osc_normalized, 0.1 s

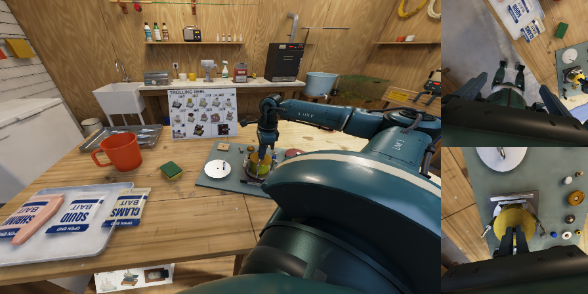R 287 -527 120, -1 1 -100, 62 -78 -1, 7. L 352 19 513, 0 0 -100, 0 -100 0, 110. Base. Head -47 35. Camera 89 -65 491, 55 -60 -57, -74 -68 0

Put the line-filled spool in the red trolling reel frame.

[0.000, 0.000, 0.000, 0.000, 0.000, 0.000, 0.54, 0.000, 0.000, 0.000, 0.000, 0.000, 0.000, -1.00, 0.000, 0.000, 0.000, 0.000, 0.000]
